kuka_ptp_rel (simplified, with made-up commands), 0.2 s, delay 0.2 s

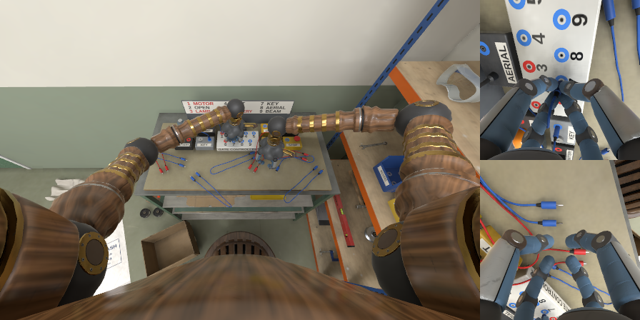R joints 42 79 -120 109 68 -67 -30, 568 -154 98, 0 0 -100, -26 96 0, 35, tips 0 -27 179, 26 0 179, 0 27 179, -27 0 179. L joints 24 53 -85 84 42 -88 103, 726 38 98, 17 7 -98, -69 -70 -17, 5, tips 0 12 179, 17 -1 182, -1 -13 179, -9 0 177. Torso joints 571. Base. Head 0 60. Camera 105 -2 919, 50 0 -87, 0 -100 0

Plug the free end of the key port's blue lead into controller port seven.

L: PTP_REL {A1 -0.16, A2 -0.50, A3 -0.11, A4 -1.00, A5 -0.45, A6 0.85, A7 -0.40}
L: GRIP(0.0)
L: SET_index({index_x -1.0, index_y -0.1, index_z -1.1})
L: SET_middle({middle_x 0.0, middle_y 1.1, middle_z -0.1})
